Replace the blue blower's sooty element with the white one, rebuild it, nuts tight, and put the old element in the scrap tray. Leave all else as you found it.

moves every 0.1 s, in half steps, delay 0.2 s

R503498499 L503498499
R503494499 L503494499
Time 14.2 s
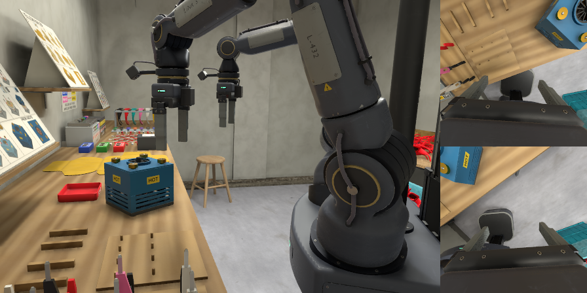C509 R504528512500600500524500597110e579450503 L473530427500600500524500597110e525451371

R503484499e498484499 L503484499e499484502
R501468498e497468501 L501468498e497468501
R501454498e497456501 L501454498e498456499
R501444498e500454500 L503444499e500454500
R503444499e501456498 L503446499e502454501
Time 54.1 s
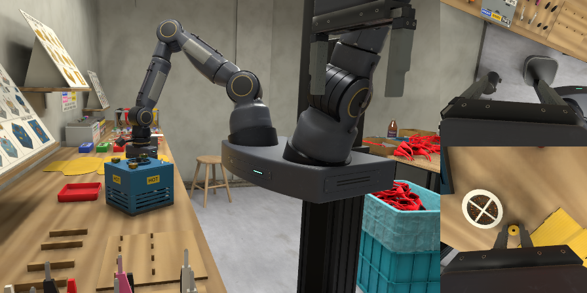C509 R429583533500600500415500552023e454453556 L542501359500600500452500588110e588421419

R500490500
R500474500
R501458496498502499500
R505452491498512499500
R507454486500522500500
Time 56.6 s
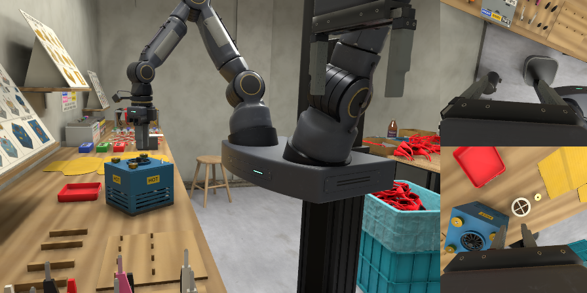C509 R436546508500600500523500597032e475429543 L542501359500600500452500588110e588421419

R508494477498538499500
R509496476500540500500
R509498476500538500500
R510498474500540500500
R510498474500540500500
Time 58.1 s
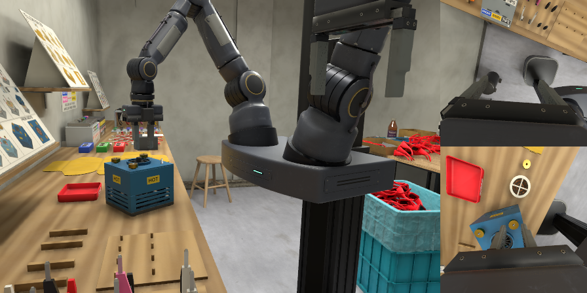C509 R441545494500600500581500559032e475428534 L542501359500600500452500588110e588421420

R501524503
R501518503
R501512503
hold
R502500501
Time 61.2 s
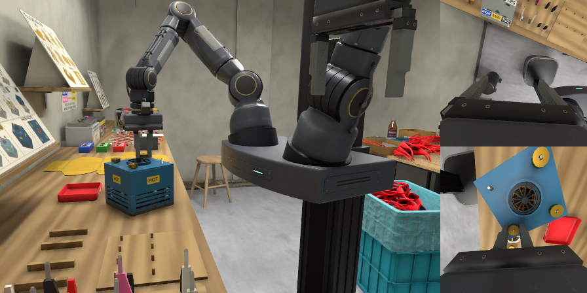C509 R441552494501600500414501449023e462441549 L542501359500600500452500588110e588421419

R499500502500396500510
R499500502500434500508
hold
R502500501498496499500
R502500501498506499500
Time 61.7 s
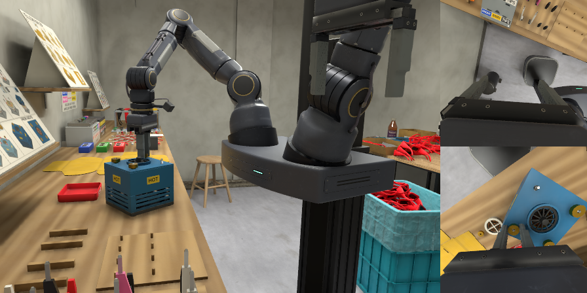C509 R440552494500600500483500401032e459445554 L542501359500600500452500588110e588421420

R502498501500544500500
R502498501500584500500
R503498499500608500500
R502498501500610500500
R502498501502612501500
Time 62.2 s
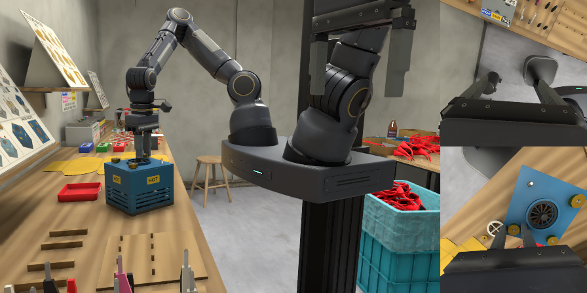C509 R440552494501600500457500410031e460444552 L542501359500600500452500588110e588421420

R502500501500610500500e509486482
R502500501500612500500
R501498503500610500500
R502498501500610500500
R502498501500612500500
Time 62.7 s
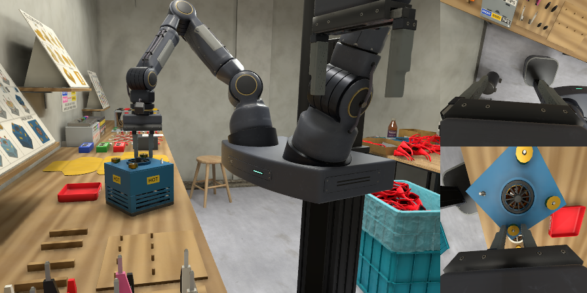C509 R441552494500600499401500486031e463439547 L542501359500600500452500588110e588421420

R502498501501612498500
R501498503501612498500
R502500501500610500500e506490483
R502500501500612500500
R502500501500610500500
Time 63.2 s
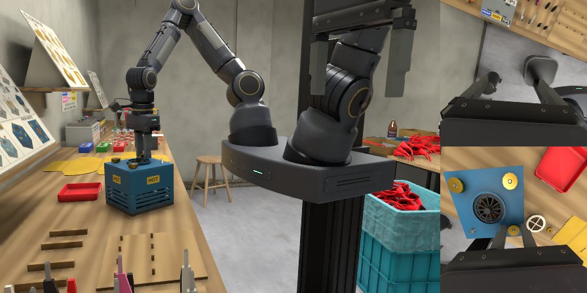C509 R441552494501600500433501574031e466435541 L542501359500600500452500588110e588421420

R501498503500610500500
R502498501500610500500
R502498501500612500500
R500498500500612500500
R499498502500604500500
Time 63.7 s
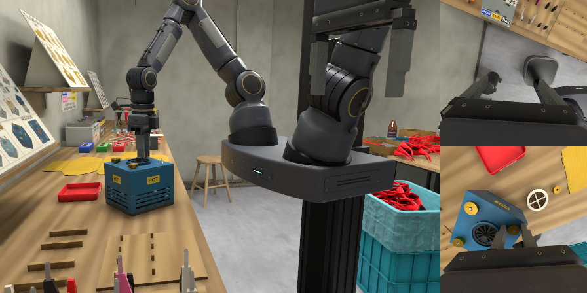C509 R441552494500600500524500597031e468432535 L542501359500600500452500588110e588421419

R501498503500568500500
hold
hold
hold
R501500503500500500479
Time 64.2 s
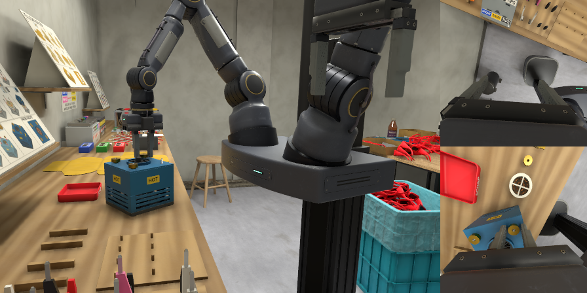C509 R441551494500600500581500559031e471430530 L542501359500600500452500588110e588421419

hold
hold
R502498501
hold
hold
R502498501500476500500e495506513
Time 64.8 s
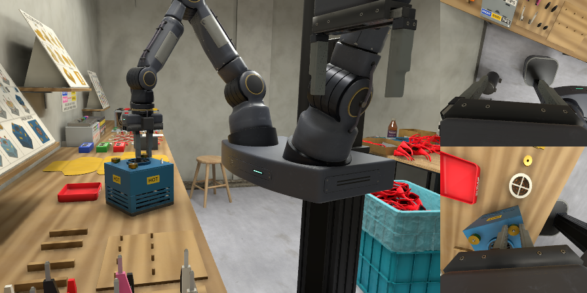C509 R441552494500600500581500559024e471430530 L542501359500600500452500588110e588421419

R502498501500434500500
R502498501500402500500
R502498501500390500500
R502498501500388500500
R502498501500388500500
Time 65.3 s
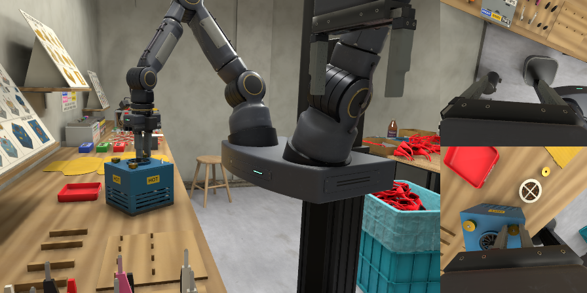C509 R441552494500600500544500590024e469431534 L542501359500600500452500588110e588421420

R502498501500390500500
R502498501500390500500
R502498501500388500500e486514527
R501498503498390499500
R501498503498392499500
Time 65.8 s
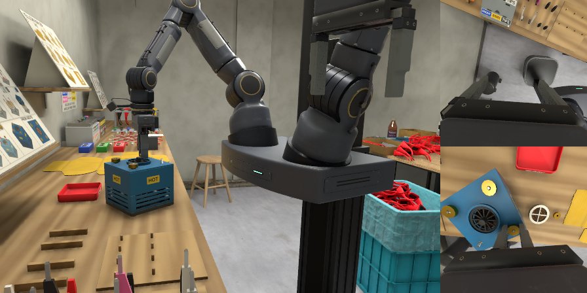C509 R441552494500600500449500586024e467434539 L542501359500600500452500588110e588421420

R501498503500388500500
R501498503500390500500
R501498503500388500500
R501498503500388500500
R501498503500388500500e488520528
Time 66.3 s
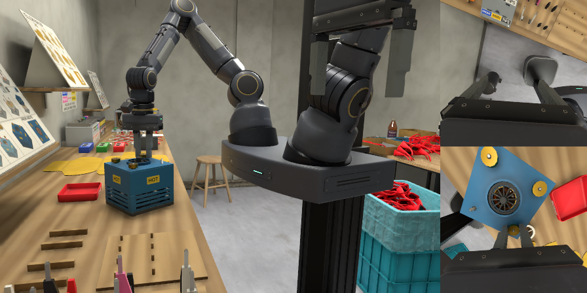C509 R441551494501600500400501507024e464438545 L542501359500600500452500588110e588421420

R501500503498390499500
R501500503498386499500
R499500502499390502500
R499500502499388502500
R499500502499414502500
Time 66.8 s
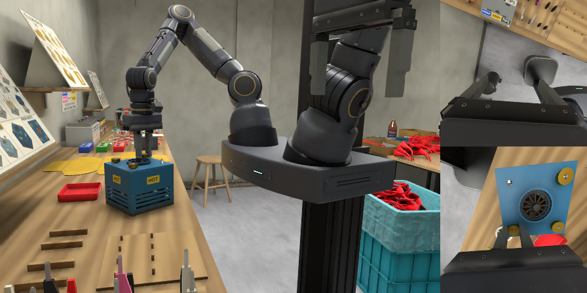C509 R441551494501600500440501420024e461442551 L542501359500600500452500588110e588421420

R499500502499454502500
hold
hold
R499500502498500499510
R499500502498500499508
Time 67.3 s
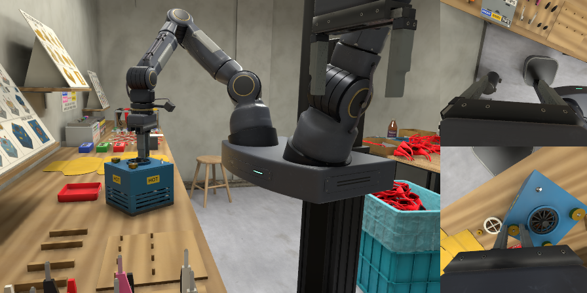C509 R441551494500600500485500401024e459445553 L542501359500600500452500588110e588421419

hold
R499500502499502502500
hold
hold
R504498501500508500500
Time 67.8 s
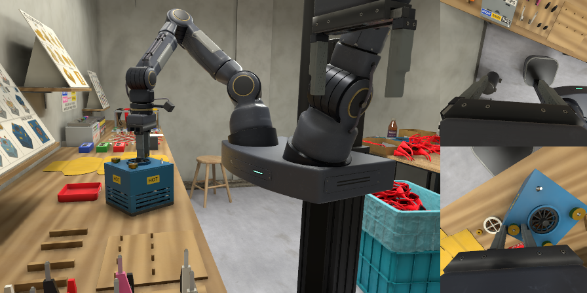C509 R440552494501600500485500401032e459445554 L542501359500600500452500588110e588421419

R504498501500544500500
R502498501500584500500e505488487
R502498501500604500500
R500498500500610500500
R502500501500610500500
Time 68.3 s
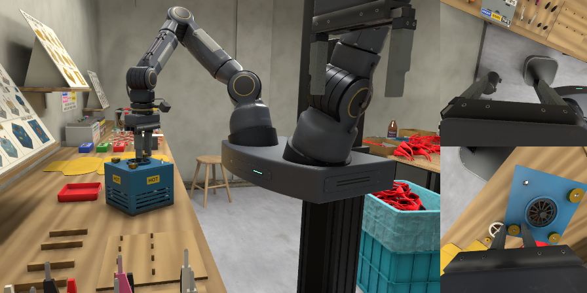C509 R441551494500600500448500414032e460443552 L542501359500600500452500588110e588421420

R502500501500612500500
R502498501500610500500
R502498501500610500500e509488482
R502498501501612498500
R501500503501612498500
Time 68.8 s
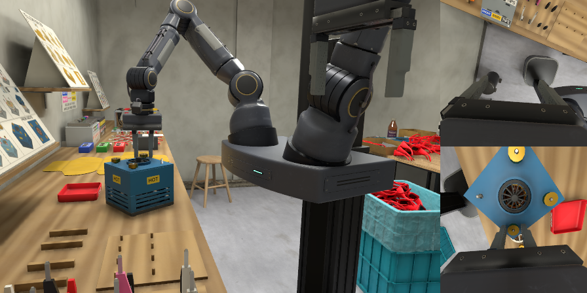C509 R441551494500600500400500495032e463439547 L542501359500600500452500588110e588421419

R501498503500610500500
R502498501500610500500
R502498501500608500500
R500500500500612500500
R502500501500612500500
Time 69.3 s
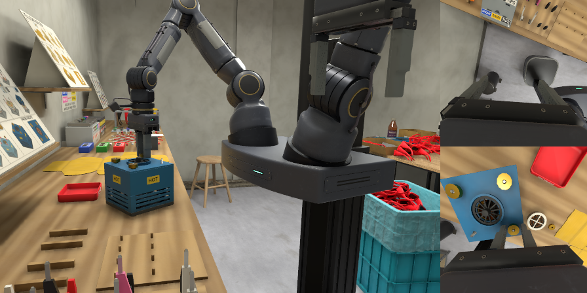C509 R441551494500600500440501580032e466435541 L542501359500600500452500588110e588421420

R502498501500610500500e509492482
R502498501500612500500
R501498503501610498500
R501498503500612500500
R501498503500604500500
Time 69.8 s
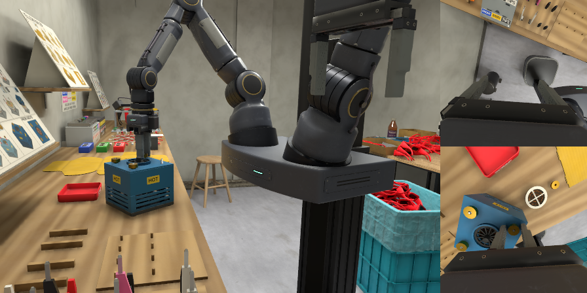C509 R441552494500600500534500594032e468432536 L542501359500600500452500588110e588421420

R502498501500566500500
hold
hold
hold
R501500503500500500479
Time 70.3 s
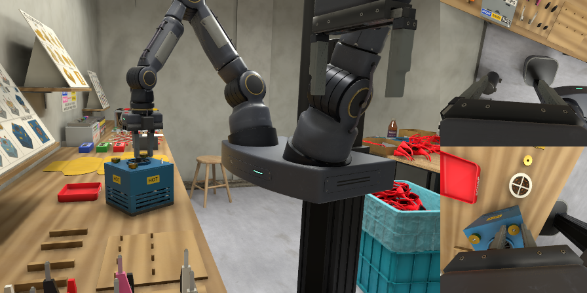C509 R441551494500600500581500559032e471430531 L542501359500600500452500588110e588421420

hold
hold
hold
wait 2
R502498501500476500500
R502498501500434500500
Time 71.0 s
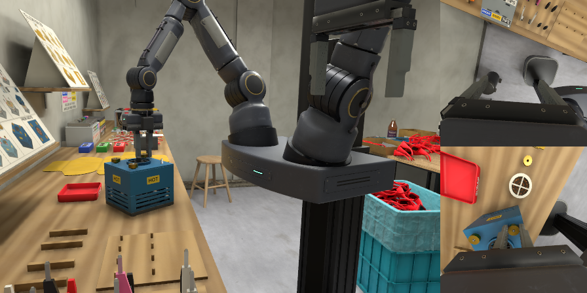C509 R441551494501600500581500559024e471430531 L542501359500600500452500588110e588421420

R502498501500402500500
R502498501499390502500e485512529
R502498501499392502500
R502498501498390499500
R502498501498388499500
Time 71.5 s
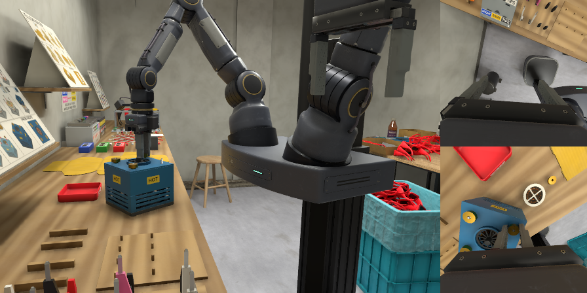C509 R441551494500600500526500597024e469432535 L542501359500600500452500588110e588421420

R502498501498390499500
R502498501500390500500
R501498503500390500500
R501498503500390500500
R501498503500388500500e488518528
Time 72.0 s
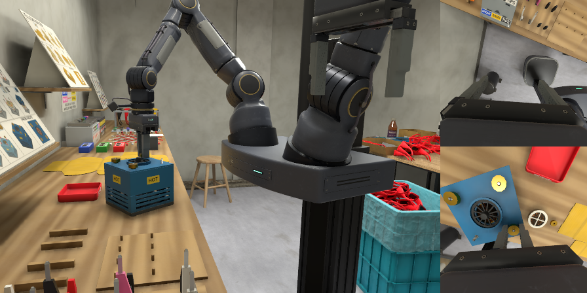C509 R441551494500600500434500575024e466435541 L542501359500600500452500588110e588421420

R501498503498390499500
R501500503498388499500
R501500503500388500500
R501500503500390500500
R501500503499388502500
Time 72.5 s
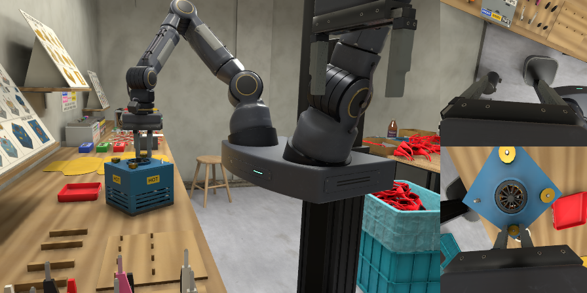C509 R441551494501600500401501487024e463439547 L542501359500600500452500588110e588421420

R501500503499390502500
R501500503499388502500e487522523
R499500502500390500500
R499500502500412500510
R499500502500456500508
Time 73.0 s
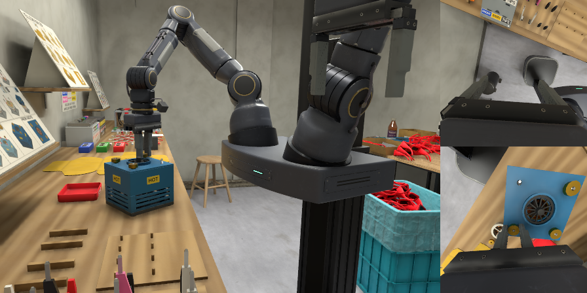C509 R441551494500600500456500410024e460443552 L542501359500600500452500588110e588421420

hold
R499500502499498502500
hold
hold
R502498501500524500500
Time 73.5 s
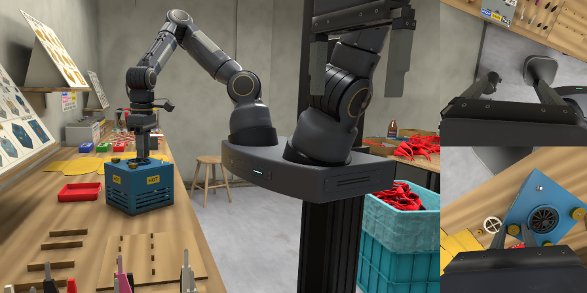C509 R440551494500600500485500401032e459445554 L542501359500600500452500588110e588421419

R502498501500566500500
R502498501500598500500
R502498501500612500500
R502498501500610500500e508486484
R502500501500610500500
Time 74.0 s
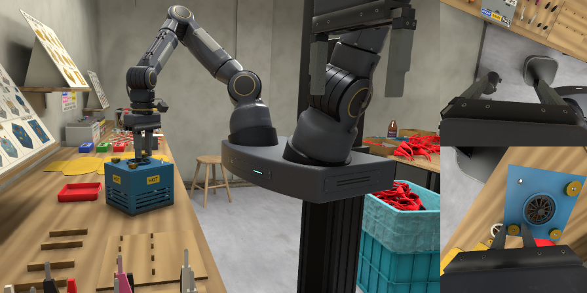C509 R440551494500600500441500420032e460443551 L542501359500600500452500588110e588421420

R502500501500610500500
R502498501500610500500
R502498501500610500500
R501498503500610500500
R502498501500610500500
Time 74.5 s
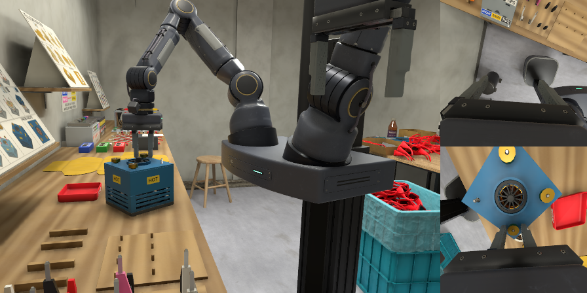C509 R441551494500600500400500505032e463438546 L542501359500600500452500588110e588421420

R502498501500610500500
R502500501500610500500e508490484
R501500503500612500500
R501500503500610500500
R502498501500610500500
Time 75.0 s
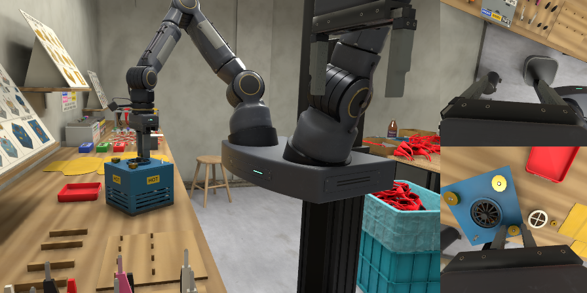C509 R441551494500600500449500586032e466435541 L542501359500600500452500588110e588421420

R502498501500610500500
R502498501500610500500
R502498501500612500500
R502498501500610500500
R499498502500586500500
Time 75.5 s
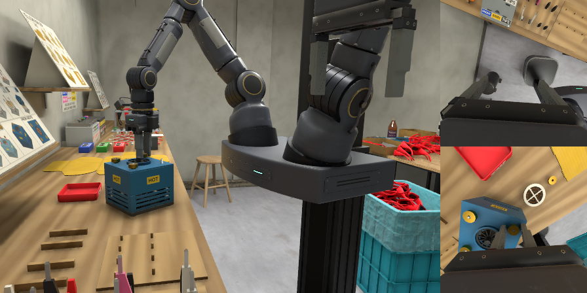C509 R441551494500600500534500594032e469432535 L542501359500600500452500588110e588421420

R501498503500546500500
hold
hold
hold
R502500501500498500479
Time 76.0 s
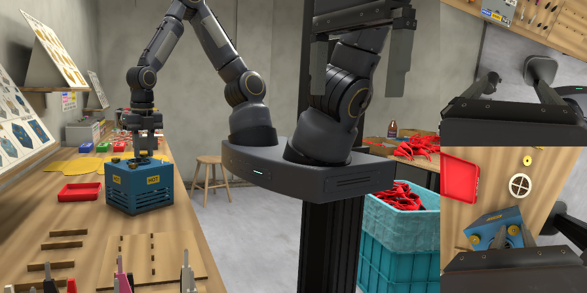C509 R441551494501600500581499559032e471430531 L542501359500600500452500588110e588421420

hold
hold
hold
hold
hold
hold
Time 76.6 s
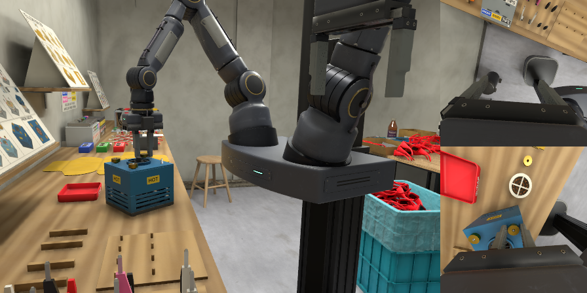C509 R441551494501600500581499559024e471430531 L542501359500600500452500588110e588421420

hold
R501498503499478502500e495504513
R501498503499436502500
R501498503498402499500
R501498503498390499500
R499498502498388499500
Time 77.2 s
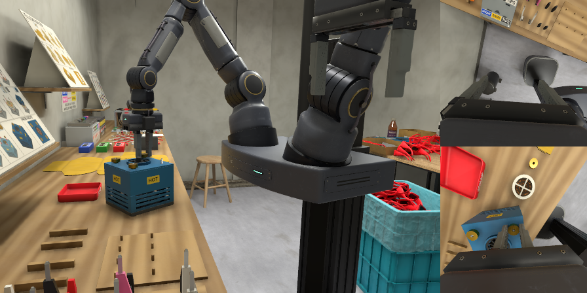C509 R441551494500600500567500574024e470431533 L542501359500600500452500588110e588421420

R499498502499390502500
R499498502499390502500
R500498500499390502500
R500498500500390500500e486514527
R502498501498388499500
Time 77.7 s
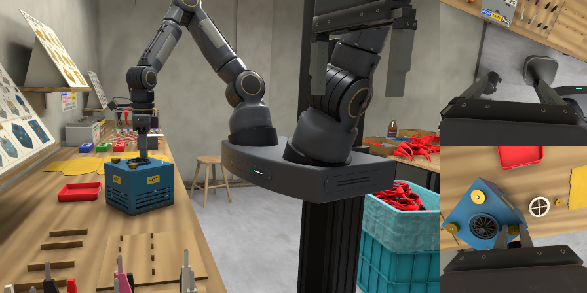C509 R441551494500600500476500597023e467433538 L542501359500600500452500588110e588421420

R501498503498390499500
R501500503498390499500
R501500503500388500500
R502500501500390500500
R502500501500388500500
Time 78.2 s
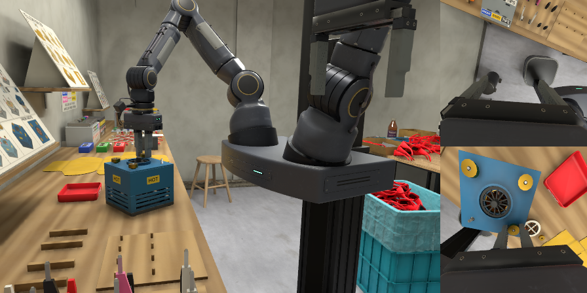C509 R441551494500600500406501535023e464437544 L542501359500600500452500588110e588421419

R502500501500390500500e487520525
R502500501500390500500
R502500501498390499500
R502500501498388499500
R502500501497390501500
